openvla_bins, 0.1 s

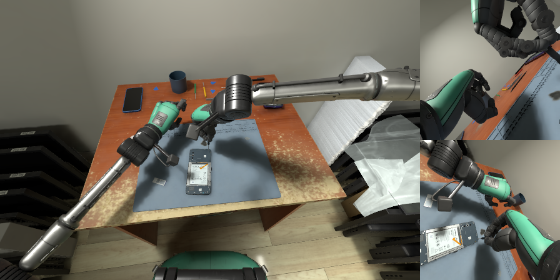R -9 -9 524, 10 60 79, -68 -54 50, 0, tips 13 38 125, 21 48 122, 4 54 122, -9 33 67, -19 34 62. L -97 -91 613, 26 -20 94, -38 88 29, 10, tips 17 -29 107, 18 -65 108, 6 -43 74, -10 -40 66, -21 -40 60. Base. Head 0 44. Camera 1258, 0 -60 -80

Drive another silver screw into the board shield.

128 127 129 128 136 138 1 128 128 128 128 128 128 128 128 128 128 128 128 128 128 128 128 128 128 128 128 128 27 128 128 128 128 128 128 128 128 128 128 128 128 128 128 128 128 128 128 128 128
